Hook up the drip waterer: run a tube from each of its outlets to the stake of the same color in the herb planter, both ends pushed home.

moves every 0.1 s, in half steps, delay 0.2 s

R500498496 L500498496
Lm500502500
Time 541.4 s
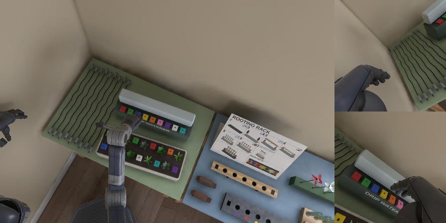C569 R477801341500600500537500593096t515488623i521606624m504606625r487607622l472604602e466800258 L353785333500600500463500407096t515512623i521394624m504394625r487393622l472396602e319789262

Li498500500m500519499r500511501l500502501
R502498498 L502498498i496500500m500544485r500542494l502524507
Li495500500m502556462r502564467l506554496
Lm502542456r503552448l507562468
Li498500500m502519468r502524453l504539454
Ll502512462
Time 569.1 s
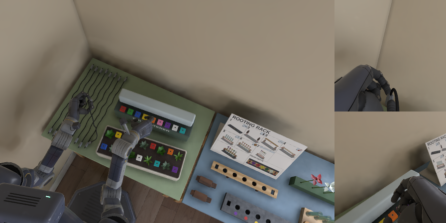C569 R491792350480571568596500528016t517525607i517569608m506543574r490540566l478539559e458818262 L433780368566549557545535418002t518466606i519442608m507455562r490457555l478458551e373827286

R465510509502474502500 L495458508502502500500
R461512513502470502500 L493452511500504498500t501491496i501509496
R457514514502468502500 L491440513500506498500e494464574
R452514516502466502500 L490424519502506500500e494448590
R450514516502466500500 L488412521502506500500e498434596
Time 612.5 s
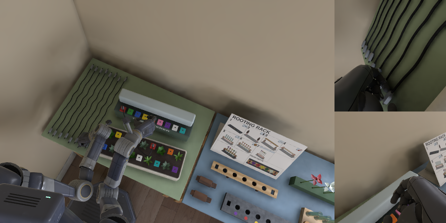C569 R494793351483571569597500524013t518527607i517567608m506544574r490540566l479539559e454817263 L414870333492590458590489458010t517470606i517434607m506457574r490460566l478461559e424811267

hold
Lt500498500i500505500
Lt500503500
Li500504501
Li500504501
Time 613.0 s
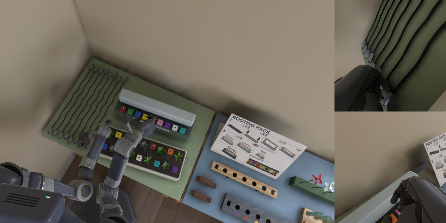C569 R494793351483571569597500524013t518527607i517567608m506544574r490540566l479539559e454817263 L414870333492590458590489458006t517467606i518437607m506457574r490460566l478461559e424811267

Li500504501
Li500504501
Li500504501
Li500504501
Li500505500
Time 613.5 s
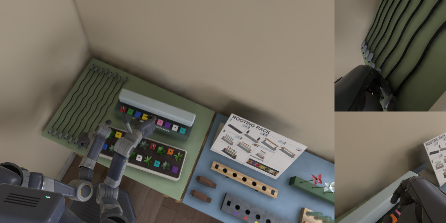C569 R494793351483571569597500524013t518527607i517567608m506544574r490540566l479539559e454817263 L414870333492590458590489458006t517470606i518442607m506457574r490460566l478461559e424811267

Li500502500
Lt502488495i502509495m500500499r500500498l501500499
Lt503478488i504517487m500500497r500500497l501500497
Lt504470481i506523480
L500498496m500500497r500500497
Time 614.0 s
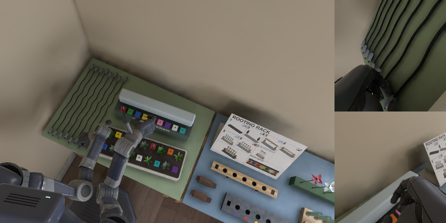C569 R494793351483571569597500524013t518527607i517567608m506544574r490540566l479539559e454817263 L414870333492590458590488458005t517470607i519445607m506457574r490460566l479461559e424811267

L500492496t503471479i506525480m500500497r500500497l500500498
L498492498t503473480i506524481m500500497l501499498
L498494498t502477483i505522484m500500497r500500497l501499498
Lt501481487i504519488m500500497r500500497l500499498
Lt499486491i503515491m500500497l500500498
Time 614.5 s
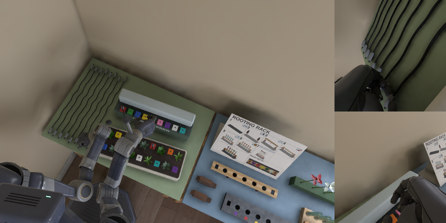C569 R495793351483571569597500524013t518527607i517567608m506544574r490540566l479539559e454817263 L414869332492590457590488458002t519467608i519444608m506457569r490460561l479460555e424811266

Lt498489493i503514491m500500497r500499497l500500498
L500504498m500500497l500499498
L500508498
hold
L498502500t500488492i503515490m500499499r499499499
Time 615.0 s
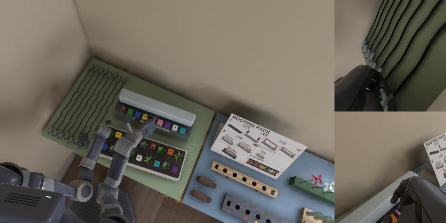C569 R495793351483571569597500524013t518527607i517567608m506544574r490540566l479539559e454817263 L414869332492590457590488458001t518466607i519444608m506456565r490459557l479459552e424811266

Lt500486491i503517489
Li503516489r499499499
Lt500485491i503517489m500499500
Lt500493497i501508496
Lt500501500i499500500m500501500
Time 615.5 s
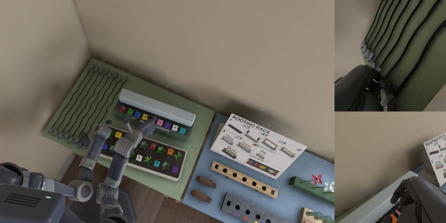C569 R494792351483570569597500524013t518527607i517567608m506544574r490540566l479539559e454817263 L414870332492590458590488458001t518466607i519444608m506456563r490458556l478459551e424812266

Lt500502500i500498500m500501500
Lt500503500i500497500
Lt500504499i500496500
Lt500507500i499489501m500500504r500500502l500501502
Lt499506500i498488501m500500506r500501506l500502505
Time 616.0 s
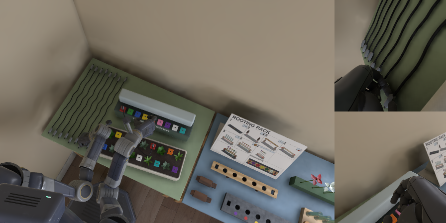C569 R495793351483571569597500524013t518527607i517567608m506544574r490540566l479539559e454817263 L414870332492590458590488458004t518469607i519443607m506456563r490458556l478459551e424812266

Lt499501500i498488501m500500506r500501505l500501504
Li498491501m500500506
Lm500500505r500500502l501501503
Lm500500504r500500502
Li499498501l501501503
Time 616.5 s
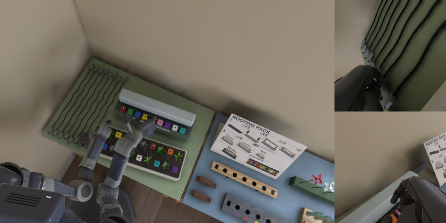C569 R495793351483570569597500524013t518527607i517567608m506544574r490540566l479539559e454817263 L414870332492590458590488458015t517474607i517431607m506456570r490459561l478460555e424812266

Li499499502r500500502
Li499500502m500500501r500500502l500500502
Lr500500502
L498492496i499501501e508494499
L500478496
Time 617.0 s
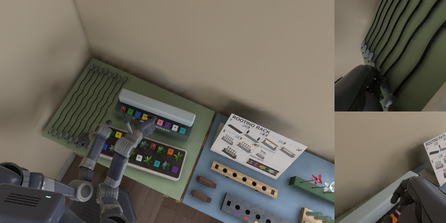C569 R495793351483571569597500524013t518527607i517567608m506544574r490540566l479539559e454817263 L414870332492590458590488458015t517473607i517430607m506456574r490459564l479461559e424812266

L500464498504500500500i500502500
L498458498510500501500i500502499
L498462498518498502500i500502499
L498472498522498502500
L498480498520498502500i500501500
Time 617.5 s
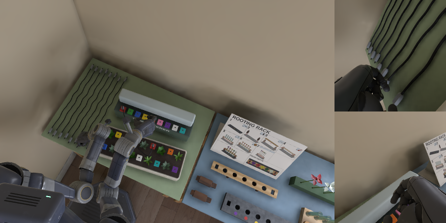C569 R495793351483571569597500524013t518527607i517567608m506544574r490540566l479539559e454817263 L414863332492592461590490458014t517473607i517432608m506456574r490459565l478461560e425811264

L498482500518498502500
L498486500516498501500
L498490498514498501500
L498494498
hold
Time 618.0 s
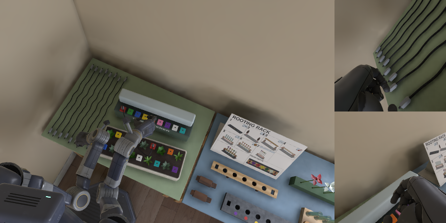C569 R494793351483571569597500524013t518527607i517567608m506544574r490540566l479539559e454817263 L414858333491597478591499458013t517473607i517433608m506456574r490459565l478461560e421813257

hold
hold
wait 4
L500506498496500500500
L500512498490500497500
L500518498484498497500
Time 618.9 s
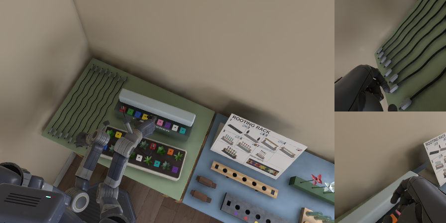C569 R494793351483571569597500524013t518527607i517567608m506544574r490540566l479539559e454817263 L414857333491598481591500459013t517473607i517433608m506456574r490459565l478461560e420813256

L500522498480498498500
L502524498476498498500
L502524496478496498500
L500530496484498499500
L500534498488500497500
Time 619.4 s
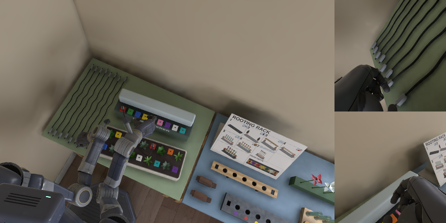C569 R495793351483571569597500524013t518527607i517567608m506544574r490540566l479539559e454817263 L415862332493594465592492461013t517473607i517433608m506456574r490459565l478461560e424811263

L498532498e505498514
L498526498
L500514498
L502508498500500500500
hold
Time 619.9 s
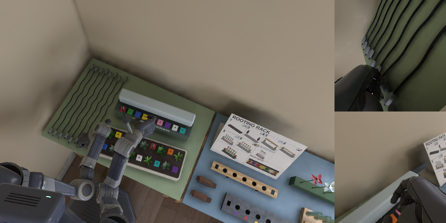C569 R494793351483571569597500524013t518527607i517567608m506544574r490540566l479539559e454817263 L415870332495590457592488463013t517473607i517434607m506456574r490459565l478461560e425810267

hold
Lt500496500i500503502
Lt500495500i500504501
hold
L502508498t500497500i500504501
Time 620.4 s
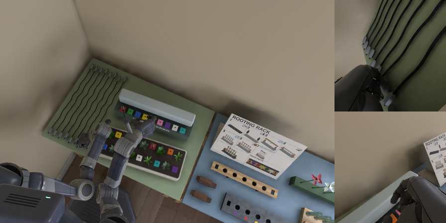C569 R494793351483571569597500524013t518527607i517567608m506544574r490540566l479539559e454817263 L415870332494590457592489463013t517473607i517434607m506456574r490459565l478461560e425810267

Li500504501
Li500504501
Lt500498500i500504501
Lt500498500i500504501
Lt500497500i500504501
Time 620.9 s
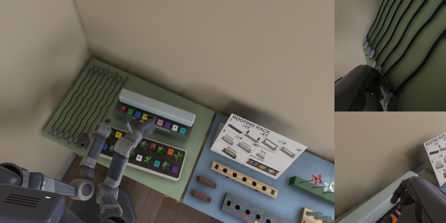C569 R494793351483571569597500524013t518527607i517567608m506544574r490540566l479539559e454817263 L414870332494590457592489463005t517467607i518438607m506456574r490459565l478461560e425810268

Li500504501
Lt500502500i500504501
Lt501497497i501505498m500500499l501500499
Lt502485490i503514491m500500497r500500498l501499498
Lt504475482i505521484r500500497l501500497
L502504496t504473481i505523484m500500497
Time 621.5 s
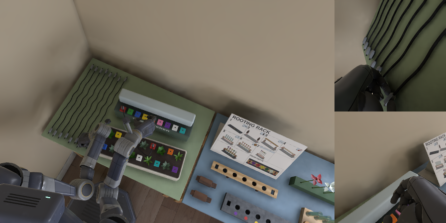C569 R494793351483571569597500524013t518527607i517567608m506544574r490540566l479539559e454817263 L414870332494590457592489463002t517466606i518441607m506456574r490459565l479461559e425810268

L502498496t504474482m500500497r500500497l501500497
L502492496t503475483m500500497r500500497
L500492498i505524483m500500497l501499498
Lt503479486i505521486m500500497r500499497l500500498
Lt502483489i504518489m500500497l500500498
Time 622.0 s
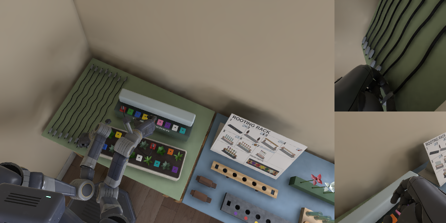C569 R495793351483571569597500524013t518527607i517567608m506544574r490540566l479539559e454817263 L415869332495590456592488463000t518463605i519441607m506456569r490459561l479461555e425810267

Lt501487492i503515492m500500497r500499497l500500498
Lt500490494i502512494m500500497r500499497l500499498
L498502498m500500497l500499498
L498506498
L500506498i502511494m500499499r500499499l500499499
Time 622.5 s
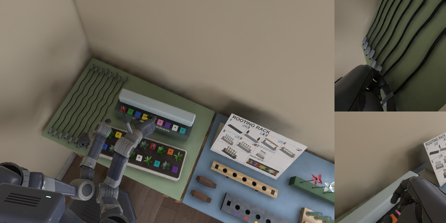C569 R495792351483571569597500524013t518527607i517567608m506544574r490540566l479539559e454817263 L415869332495590456592488463000t518464606i518441607m506456564r490458557l479460552e426810267

hold
Lt501487493i502512493l500499500
Lt501488493l500499500
hold
Lt500494497i501506497
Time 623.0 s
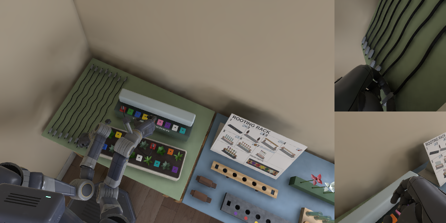C569 R494793351483571569597500524013t518527607i517567608m506544574r490540566l479539559e454817263 L415870332495590457592488463001t518464606i518441607m506455563r490457556l478459551e425810267

Lt500501500i500500501l500501500
Lt500502500i500498500
Lt500503500i499497500
Lt500503500i499496500
Lt500506500i499494501m500501503r500502502l501500501
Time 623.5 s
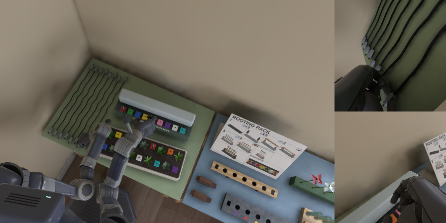C569 R495793351483571569597500524013t518527607i517567608m506544574r490540566l479539559e454817263 L415870332495590457592488463004t518466606i518440607m506455563r490457556l478459551e425810267

Li499493501m500501506r500501504l501501503
Li499493501m500500507r500503505l501502506
Li499494502m500500506r500501506
Li499495502m500500506
Lr500500504l500500502
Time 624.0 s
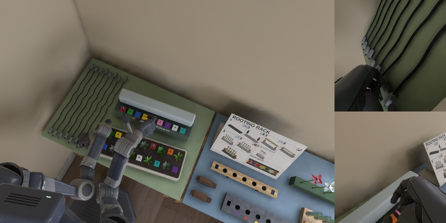C569 R495793351483570569597500524013t518527607i517567608m506544574r490540566l479539559e454817263 L415870332494590457592488463013t518473606i518434606m506456569r490460560l478461555e425810267

Li499496502
Lr500500502l500500502
hold
Li499498502
L496494498
L496482498
L498470498502500502500i500501500
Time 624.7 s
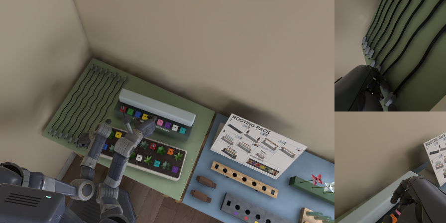C569 R495793351483571569597500524013t518527607i517567608m506544574r490540566l479539559e454817263 L415870332494590457592488463014t518473606i517432608m506456574r490460566l478461559e425810267

L500458498504500504500i501503499
L500458498503498508500
L500464498503498512500e516486499
L502472498505500512500e516484497
L502478498505500510500e510490497
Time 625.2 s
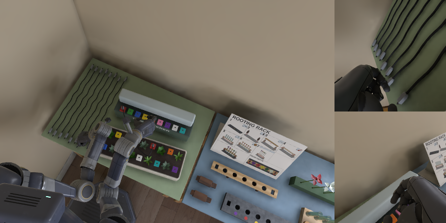C569 R494793351483570569597500524013t518527607i517567608m506544574r490540566l479539559e454817263 L415860332489591459593494463013t518473606i518433608m506456574r490460566l478461559e427809266

L500486498503500506500
L498494498
L498498500500500502500
hold
hold
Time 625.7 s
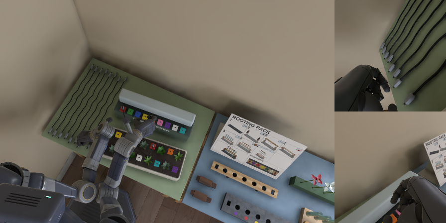C569 R495793351483571569597500524013t518527607i517567608m506544574r490540566l479539559e454817263 L415857332485591461593500463013t518473606i518433608m506456574r490460566l478461559e428807265

L500504498498498498500
L500508498494494497500e500500518
L498514500488488497500e503498530
L498520500486484497500e505496541
L500524500484484495500e504494545
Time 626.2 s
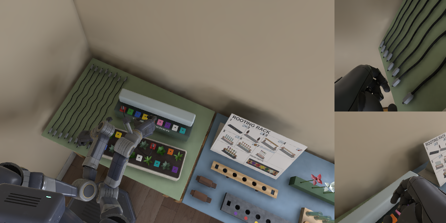C569 R495792351483570569597500524013t518527607i517567608m506544574r490540566l479539559e454817263 L415858332486590458594499466013t518473606i518433608m506456574r490460566l478461559e429807267

L500524500482482494500e510486547
L500528500484484497500e516478546
L500532498490490497500e511482537
L500532498494494497500e502492524
L498530498
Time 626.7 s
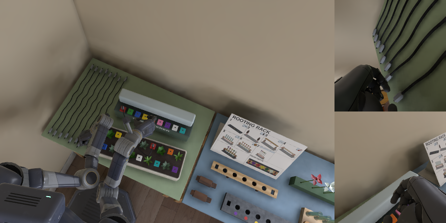C569 R494793351483571569597500524013t518527607i517567608m506544574r490540566l479539559e454817263 L416865332497582443598491482013t518473606i518433608m506456574r490460566l478461559e431804278

L498520498
hold
L500506498
hold
hold
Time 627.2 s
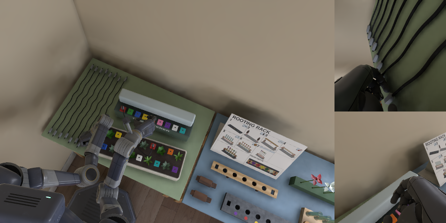C569 R494792351483570569597500524013t518527607i517567608m506544574r490540566l479539559e454817263 L415870332498582442598491484013t518473606i517434607m506456574r490460566l478461559e431804282

Lt500496500i500504501
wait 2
Lt500497501i501504501
Lt500498500i501504500
Lt500498500i501504500
Lt500498500i501505501
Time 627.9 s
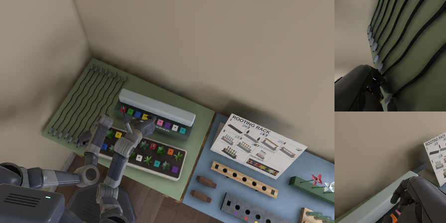C569 R494793351483571569597500524013t518527607i517567608m506544574r490540566l479539559e454817263 L415870332498582442598491484008t518469606i518436607m506456574r490460566l478461559e431804282

Lt500498500
Lt500497500
Lt500502500i501505500
Lt500496497i501507497
Lt502484490i503516490m500500497r500500498l501499498
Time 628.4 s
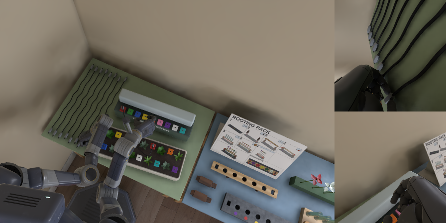C569 R494792351483571569597500524013t518527607i517567608m506544574r490540566l479539559e454817263 L415870332498582442598491484004t518466607i518439608m506456574r490460566l478461559e431804282

L504506496t504474482i506523483r500500497
Lt504474482i505523483m500500497l501499497
L504502498i504524484m500500497r500500497
L500494496t503476485m500500497r500500497l500500498
L500492496m500500497l500500498
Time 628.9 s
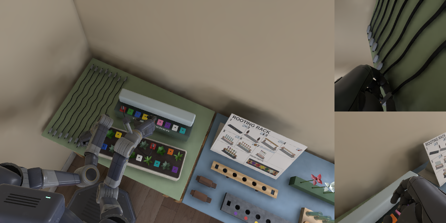C569 R494793351483570569597500524013t518527607i517567608m506544574r490540566l479539559e454817263 L415870332498582443598491484000t518463604i519441606m507456571r490460563l479460557e431804282

Lt502478486i505523484m500500497r500500497l500500498
R498498498 Lt501482488i504519486m500500497l500499498
Lt501486491i504516489m500500497r500499497l500499498
Lt500490494i502512492m500500497l500499498
Lt500490495i502512493m500500497r499499497l500499498
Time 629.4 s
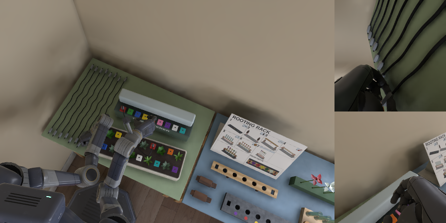C569 R495792351483571569597500524013t518527607i517567608m506544574r490540566l479539559e454817263 L416869331499582442598490484000t519463605i519441607m507456566r491460559l479460554e431804281

Lm500499498
hold
Lt500490495i502510494r500498500
Lt500491496i502509495r500498500e494506501
Lt500492496i502508495e486514501
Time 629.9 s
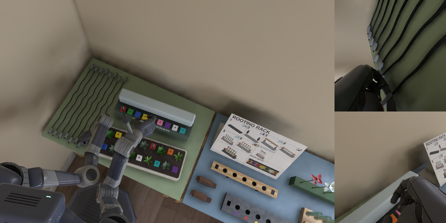C569 R495792351483571569597500524013t518527607i517567608m506544574r490540566l479539559e454817263 L416869332499581442598490484001t518464605i518442607m507455562r490459556l478458551e431804281

Rt500499500 Lt500493497e482518502
Rt499497500i499503500 L498490498i501507496
L498478498
L500462500t501494497
L500448500502500500500e515486493
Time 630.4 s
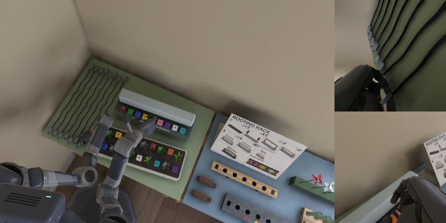C569 R494793351483571569597500524014t518527607i517567608m506544574r490540566l479539559e454817263 L416868332498581442598490484001t518465606i519442607m507455562r490457556l478458551e428807281

L502434504508504497500
L501424512515510491500i501506496
L502418520521514488500e494508479
L504416524527516486500e487514485
L506416527529518486500t500492496i501508496e493510487
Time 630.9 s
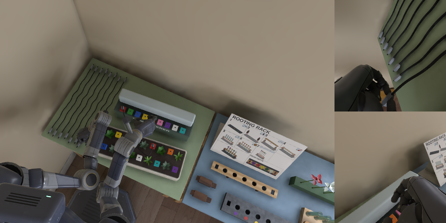C569 R495793351483571569597500524017t517525607i517570608m506544574r490540566l479539559e454817263 L416853333499585447597488479001t518465606i518442607m507455562r490457556l478458551e431805277

L506414525529518486500t500494497i501507497
L506414527529518486500t500492497i501508496e500500500
L504414526529518484500t501490496i502510495
L502416526529518484500t501489494i502511493e501496512
L504416526529518486500t502487493i503513492e500496518
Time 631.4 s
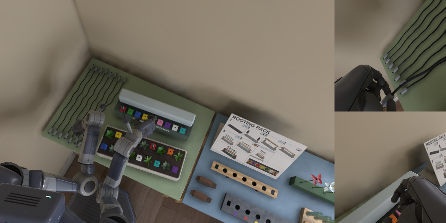C569 R495793351483571569597500524017t517525607i517570608m506544574r490540566l479539559e454817263 L418830342505596472590484460001t518465605i518441607m507455562r490457556l478458551e429807274

L504416526529518486500t501485492i503514491e504494522
L504416526529518484500i503515491e506492527
L504416526529518484500t501484491i503516490e508486527
L504418526529518484500i503517490e518474520
L504420524527518484500e527466512
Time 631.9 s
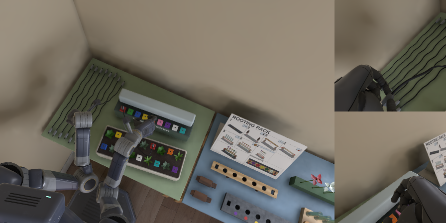C569 R495793351483571569597500524017t517525607i517570608m506544574r490540566l479539559e454817263 L420805352517599500578486439000t518464605i519441607m507455562r490457556l478458551e431804280

L502422522527516486500e525468514
L502430522525514488500
L500442520521512490500
L501452516519512492500
L501460512515508493500
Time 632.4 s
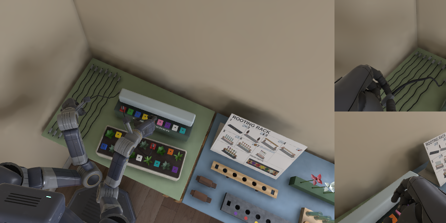C569 R495793351483571569597500524017t517525607i517570608m506544574r490540566l479539559e454817263 L421786359530594518567493426000t518464605i519442607m507455562r490457556l478458551e436797283

R494500499500498500500 L501466508513506493500t502486493i503515491
R488502501500494500500 L501470506511506493500t501491496i501511494r500499499l500500499
R482504502500488500500 L501470508510506495500t501494498i502508496e512480503
R476504504502482500500 L499468510512508495500e514476499
R469506505502478502500 L501462510515508493500i502508495
